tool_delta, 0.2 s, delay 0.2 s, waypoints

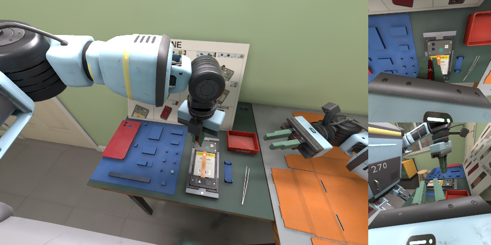R 239 328 220, -98 0 -18, -18 0 98, 20. L 42 366 254, 0 100 -1, 90 0 -44, 10. Base. Head 9 49. Camera 439, 0 75 66, 100 0 0

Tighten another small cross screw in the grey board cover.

R500500500500499501500 L499500499500501389490 B500500500
